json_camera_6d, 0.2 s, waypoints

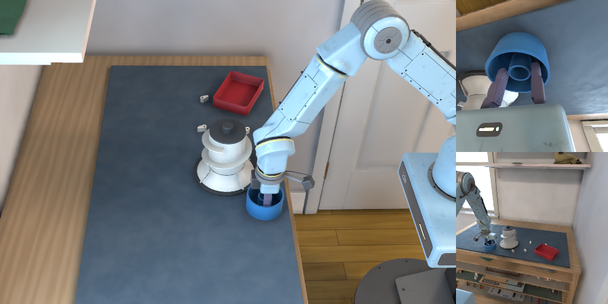R 94 119 1484, -4 72 69, 5 69 -72, 41. Base. Camera 1158, 4 -72 -69
{"arm": {"position": [0.094, 0.119, 1.484], "rotation": [0.998, -0.007, 0.067, 0.054, 0.689, -0.723], "gripper": 0.041}, "base": [0.000, 0.000, 0.000]}

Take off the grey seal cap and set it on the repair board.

{"arm": {"position": [0.093, 0.089, 1.459], "rotation": [0.999, 0.023, 0.035, 0.010, 0.689, -0.725], "gripper": 0.033}, "base": [0.000, 0.000, 0.000]}
